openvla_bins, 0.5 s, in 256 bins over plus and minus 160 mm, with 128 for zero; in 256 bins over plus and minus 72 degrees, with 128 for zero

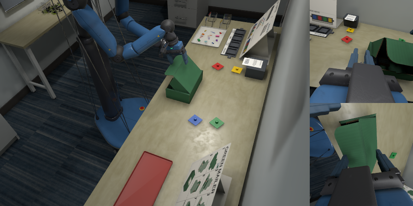R 139 -242 1458, 32 72 61, 83 8 -54, 86. L 183 -312 1593, 89 45 -5, -38 71 -59, 22. Base. Camera 1923, -8 -68 -73

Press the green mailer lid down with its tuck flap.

129 128 128 128 127 129 234 179 114 95 171 135 142 136 128 128 128
